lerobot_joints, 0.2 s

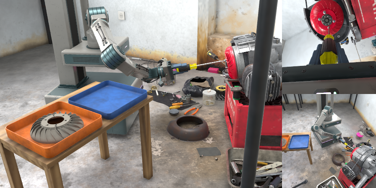R joints 62 105 41 121 -63 -79 56, 555 4 373, 97 13 18, 12 41 -91, 31. Torso joints 107. Base. Camera 745 -1589 952, -25 87 -42, 97 25 -6
{"j1.pos": 61.8, "j2.pos": 105.4, "j3.pos": 40.5, "j4.pos": 120.6, "j5.pos": -63.1, "j6.pos": -78.8, "j7.pos": 56.1, "grip.pos": 28, "t1.pos": 106.5, "forward.pos": 0.0, "left.pos": 0.0, "turn_left.pos": 0.0}

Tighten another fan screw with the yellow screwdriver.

{"j1.pos": 61.8, "j2.pos": 105.6, "j3.pos": 40.5, "j4.pos": 120.4, "j5.pos": -63.4, "j6.pos": -79.1, "j7.pos": 73.3, "grip.pos": 19, "t1.pos": 107.6, "forward.pos": -0.1, "left.pos": 0.0, "turn_left.pos": 0.0}
